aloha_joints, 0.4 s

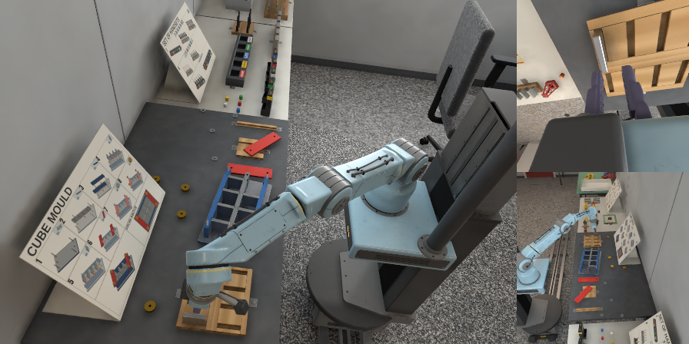R joints -44 69 -1 29 -32 92 17, 602 499 102, 13 0 -99, 0 -100 0, 22. Torso joints 473. Base. Camera 511 857 928, -1 -70 -71, -99 -8 10
[-0.774, 1.199, -0.019, 0.504, -0.558, 1.605, 0.305, 0.31, 0.473, 0.000, 0.000, 0.000]

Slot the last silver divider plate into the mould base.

[-0.781, 1.281, -0.028, 0.379, -0.570, 1.655, 0.285, 0.31, 0.473, 0.000, 0.000, 0.000]
